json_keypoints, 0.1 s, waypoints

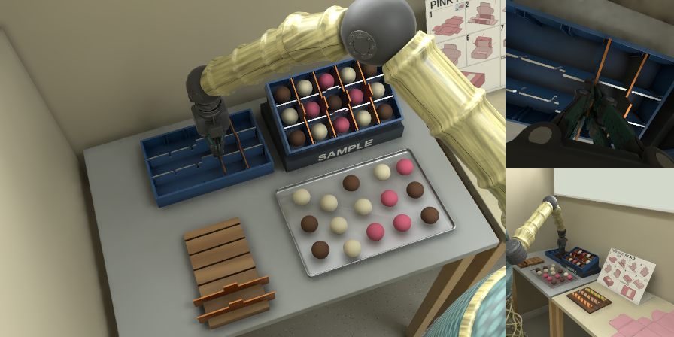R 879 -99 922, 1 1 -100, -46 -89 -1, 2. Base. Camera 180 387 2100, 41 -35 -84, -72 -69 -6
{"arm": {"points": [878.5, -100.0, 1041.7, 884.4, -89.0, 921.9, 874.1, -108.8, 921.6]}, "base": [0.0, 0.0, 0.000]}

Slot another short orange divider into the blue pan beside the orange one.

{"arm": {"points": [877.7, -100.3, 1033.5, 884.5, -91.3, 913.6, 875.2, -109.0, 913.4]}, "base": [0.7, 0.0, 0.000]}
